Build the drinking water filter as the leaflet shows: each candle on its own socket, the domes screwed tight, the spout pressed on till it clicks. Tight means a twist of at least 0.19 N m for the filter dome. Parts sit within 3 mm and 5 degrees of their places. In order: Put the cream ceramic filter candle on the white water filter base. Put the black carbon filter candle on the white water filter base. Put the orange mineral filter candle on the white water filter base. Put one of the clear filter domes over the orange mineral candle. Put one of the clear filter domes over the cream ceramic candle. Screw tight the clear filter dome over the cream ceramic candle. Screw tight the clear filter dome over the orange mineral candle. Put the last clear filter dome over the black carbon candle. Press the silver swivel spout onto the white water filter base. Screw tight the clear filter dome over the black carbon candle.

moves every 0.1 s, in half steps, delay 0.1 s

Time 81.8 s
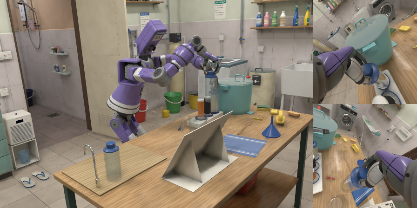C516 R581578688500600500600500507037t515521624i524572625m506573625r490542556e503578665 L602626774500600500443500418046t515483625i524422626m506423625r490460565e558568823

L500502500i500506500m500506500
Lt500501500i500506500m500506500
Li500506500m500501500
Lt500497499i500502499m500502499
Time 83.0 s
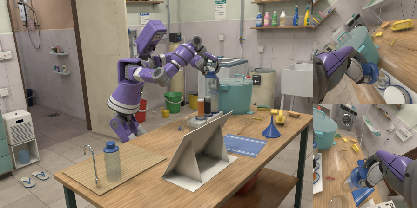C516 R581578688500600500600500507037t515521624i524572625m506573625r490542556e503577665 L602627774500600500407500463037t516480624i524429626m507428625r490460561e557564834

L500502500499608502500t500477494r500499497
L499502502499606502500i499512497m500511497e470510579
Rt502517497i499490498m499491498r500501499 L499500502498596499500
L501500503498588499500r500499498e482502536
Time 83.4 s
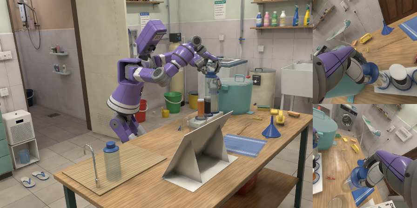C516 R581578688500600500600500507037t515521624i524572625m506573625r490542556e503578665 L602627774500600500408500538036t517479624i524428625m506428625r490459558e551566851

L501502503500584500500
L501500503499582502500
L501500503499580502500
L502500501500584500500e512560486
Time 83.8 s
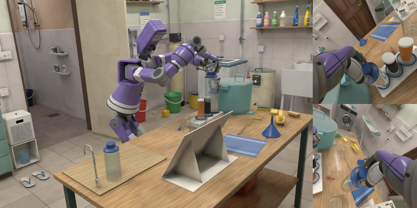C516 R581578688500600500600500507037t516520625i524571625m505572625r490543555e503578665 L602627774500600500446500584036t516479624i524428625m506428625r490458556e549568857

L502502501500590500500e522570464
L501502503499586502500
L501500503499572502500t499479495r500499500
L502500501499546502500t500490498i499506499m500506498
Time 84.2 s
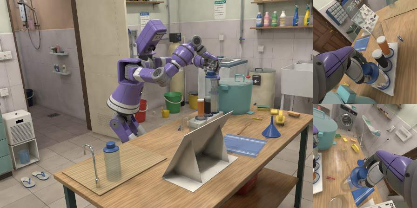C516 R581578688500600500600500507037t516520625i524571625m505572625r490543555e503578665 L602627774501600500504500600036t516479624i524428625m506428625r490458556e552579851

L502498501t500501500i499500500m500501500r500501500
Rt500518496 L501498503502504501500t500501500i500499500m500499500r500501500
L501496503t500502500i500499500m500498500
L500496500502486501500t500502500i500499500m500498500
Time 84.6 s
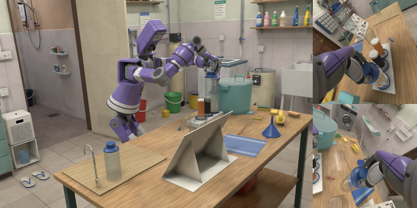C516 R581578688500600500600500507037t516520625i524571625m505572625r490543555e503578665 L602627775500600500518500598040t516481624i524426626m506426626r490458556e554580846

L500498500500466500500t500503500i500498500m500498500
L499500502500442500500t499507500i500491500m500493500r500501504
L499500502500422500500r500501505e476476552
L500498500500412500500i499495499r500502506
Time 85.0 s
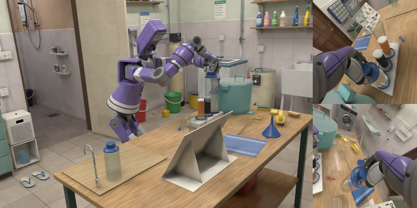C516 R581578688500600500600500507037t515520625i524571625m505572625r490543555e503578665 L602626775500600501487499599050t516486624i524420626m506421626r490459558e552579851

L498498499498414499500r500501506
L498500499498416499500r500500505
L500500500500412500500
L501500498500408500500
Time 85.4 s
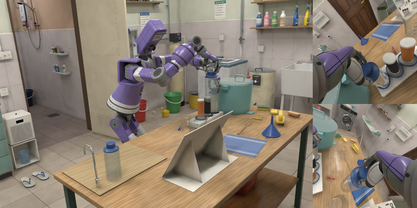C516 R581578688500600500600500507037t515520625i524571625m505572625r490543555e503578665 L602626775500600501431500573056t515489624i523418625m506418626r490460565e549573858

L501500498498402499500
L500500500498398499500
L500500500500396500500
L501500498502392501500e533492411
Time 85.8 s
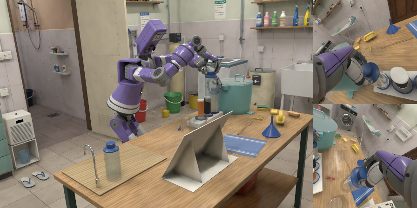C516 R581578688500600500600500507037t515520625i524571625m505572625r490543555e503577665 L602626775500600499400500509056t515489624i523418625m506418626r490460566e552572851

L501500498502394501500
L500500500503390499500
L497500501503404502500t500497500i500501500m500502499e514500413
L497500501503426502500t500490500i500505501m500505499r500500499e507482427
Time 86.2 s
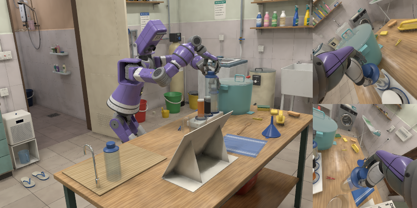C516 R581578688500600500600500507037t515520625i524571625m505572625r490543555e504578665 L602626774501600499417500445056t515489624i523417625m506418626r490460566e558572833

L498500499502452501500t500495500m500505500r500500501e501472450
L498502499502478501500t500496500i500505500m500505500
L499502502t500502500i500505500m500505500r500500501e498488492
L499504502i500505500m500505500e499488494
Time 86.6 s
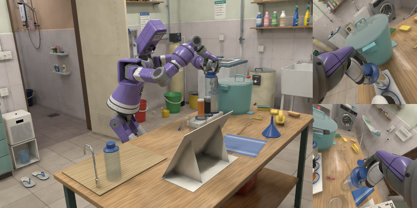C516 R581578688500600500600500507037t515520625i524571625m505572625r490543555e503577665 L602626774500600500444500417044t515483624i523423625m506424625r490460566e558568822

L500502500i500505500m500505500e498490499
Li500505500m500505500e499496502
L500500500i500505500m501500500
Lt500495500i500502500m500502500
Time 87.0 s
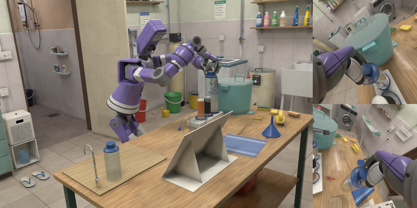C516 R581578688500600500600500507037t515520625i524571625m505572625r490543555e503578665 L602627775500600500444500417041t515485624i523428626m506428625r490460566e558566822

Lt501487498i500505498m500505498r500500497
L498500499500510500500t501477495i499510497m500510496
L500500500500530500500t502470492i498516496m500515495r500500497
L500500500498554499500i498516496r500500497
L500500500498576499500t502470492i498517496m499516495r500500497e491490566
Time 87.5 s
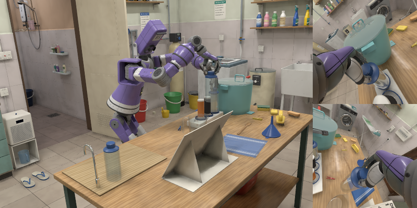C516 R581578688500600500600500507037t515520625i524571625m505572625r490543555e504578665 L602627775500600500436500423037t516481624i524429625m506429625r490460563e558566824

L500500500500590500500t502469491r500500497
L500500500500596500500r500500497e480496586
L499500502499596502500
L497500501499598502500r500499497e473506581
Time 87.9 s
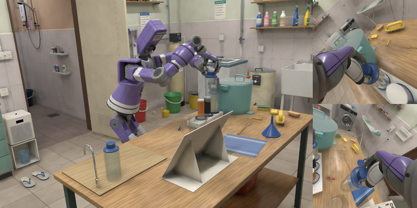C516 R581578688500600500600500507037t515520625i524571625m505572625r490543555e503578665 L602627774500600500403500474036t516481624i524430625m506430625r490460560e555564839

L497500501500596500500
L499500502500594500500
L499500502499592502500i498517495r500499499e480510542
L498500503499586502500
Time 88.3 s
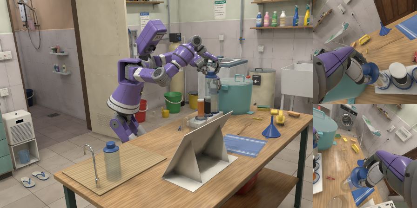C516 R581578688500600500600500507037t515520625i524571625m505572625r490543555e503578665 L602627774500600501410500543036t516481624i524429626m505429625r490459557e550567854

L498500503499582502500
L499500502499580502500
L499500502499580502500t498471491i499519495r500499499e511546488
L497500501499572502500
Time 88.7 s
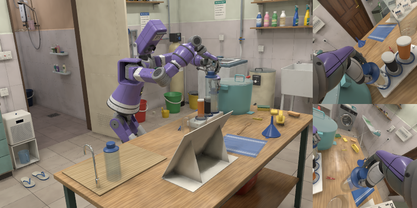C516 R581578688500600500600500507037t515520625i524571625m505572625r490543555e503578665 L602627774501600501451500587036t519480624i523428626m505430625r490458556e549570857

Rt500518496m501492497 L496500502499562502500t493471491
L496500502499538502500
L494500501501516503500
L494500501t488472491
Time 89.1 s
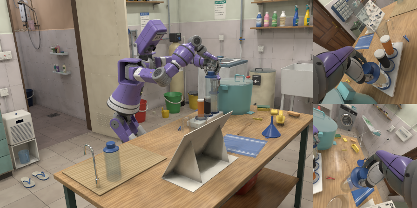C516 R581578688500600500600500507037t515520625i524571625m506572625r490543555e503578665 L602627774501600499490501599034t523479624i524428626m504432625r490457555e552577853

hold
Lt493474493i498518495m501512495
L494500501501500503500t494488498i499508498m501505498
L494498501501494503500t500501500i500499500m500499500
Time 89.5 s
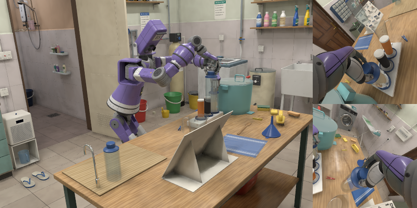C516 R581578688500600500600500507037t514520625i524571625m506573625r490543555e503578665 L602627774501600500490501600034t523479624i524428626m504432625r490457555e552577852

L494496501502490501500i500499500
L494496501500488500500
L496492502499492502500t500501500i500499500m500500499
L497484501501496503500t500502500i500498500m500499500
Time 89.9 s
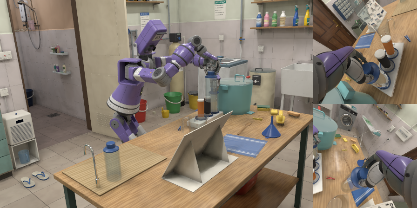C516 R581578688500600500600500507037t514520625i524571625m506573625r490543555e503578665 L602627774501600500484500599039t523481624i524426626m504429626r490457555e551576854

L500468500501496503500t498507500i500493499m501492499r500501503
Rt502518496 L500454500501496503500t496502500i500497499m502493499r500502506
L501440503499484504500t494505500i500495500m502492500r500503506e494466505
L502432501496468509500t495501500i499499500m502498500r500502506
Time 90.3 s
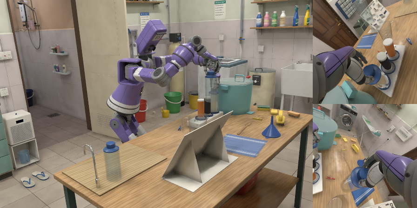C516 R581578688500600500600500507037t514520625i524571625m506573625r490543555e503578665 L602620775500600500481500598049t521485624i524421625m504422625r490458558e551574854

R498500511500494500500 L508432506493448514500t496507500i499494500m501495500r500501505
R495504525500484500500 L517446514490432518500t498501500i500499500m501500500
R491506552500466500500 L529462525486422520500t499504500i500496500m500496500
R487508579500450500500 L537478531484418520500t499500500i500499500m500499500e481476524
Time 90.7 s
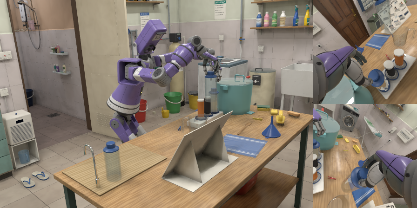C516 R580579690500600500599500512037t515520625i524571625m506572625r490543555e504578666 L603607776491599494448501585057t516489624i524417625m506417625r490460565e549567856

R484510601500438500500 L543488537481418516500t499503500i500497500m500497500r500500501
R482512611500430500500 L546492539479418512500t500501500i500499500m500499500
R481516616502424501500 L545496541477416509500t500502500i500499500m500498500
R480516620502424501500 L546492539475416505500t500501500
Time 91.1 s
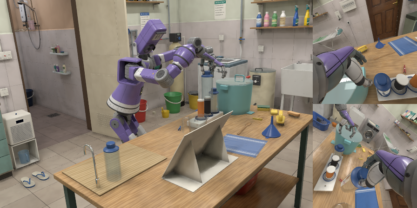C516 R577581707500600499588500547037t515520625i524571625m506572625r490543555e508581670 L611604781488596477412500548061t515491624i524415625m506416625r490460566e545563861

R480514613502428501500t503518496i498490498 L544494538474416502500i500499500e491494513
R483512602500434500500 L543494537475416497500t500501500e495490504
R487508576500450500500 L538494533477422494500
R490504554500464500500 L534492528478428492500
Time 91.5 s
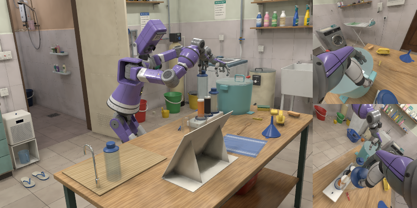C516 R573584733500600500547500588037t516520625i524571625m506572625r490543555e518584681 L622602790509589456402500481063t515492624i524414625m506414625r490460566e543562864

R495502528502482501500 L526498523485444494500
L517498514489462495500
L510498507495480497500
L503500502498492499500
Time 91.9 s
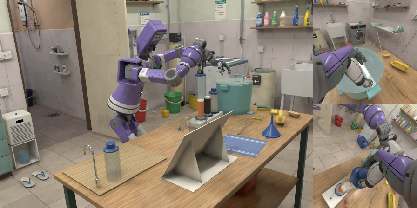C516 R572585741500600500531500595037t516520625i524571625m506572625r490543555e521584686 L629601795532582453418500443063t515492624i524414625m506414625r490460566e545562862

hold
R500500500
Rt500518496
R500504500
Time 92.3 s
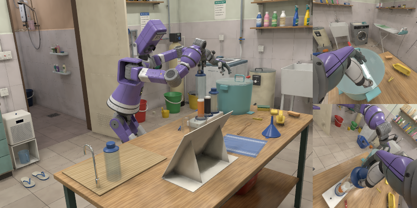C516 R572585741500600500531500595037t516520625i524571625m506572625r490543555e521584685 L630601795534582454420500440063t515492624i524414625m506414625r490460566e545563861

R500508500
R498524499
R497540501
R498560499
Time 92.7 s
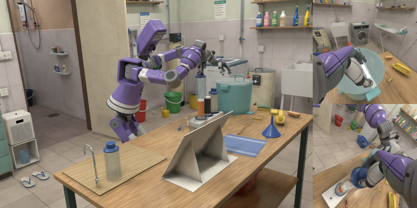C516 R572589741500600500531500595037t515520625i524571625m506572625r490543555e520586685 L630601795534582454420500440063t515492624i524414625m506414625r490460566e545562861

R500574500
R500584500
R500586500
R498582499e478542490
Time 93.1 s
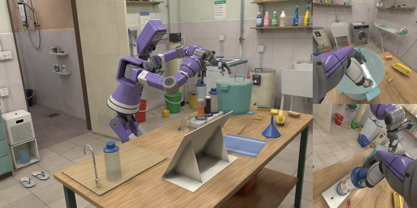C516 R572605741500600500531500595037t515520625i524571625m506572625r490543555e517596683 L630601795534582454420500440063t515492624i524414625m506414625r490460566e545563861

R498576499e480538491
R500562500e485530494
R500546500
R500532500
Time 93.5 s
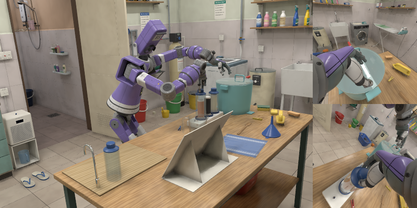C516 R572620741500600500531500595037t515520625i524571625m506572625r490543555e513604681 L630601795534582454420500440063t515492624i524414625m506414625r490460566e545563861

R500524500
R499516502
R500510500
hold
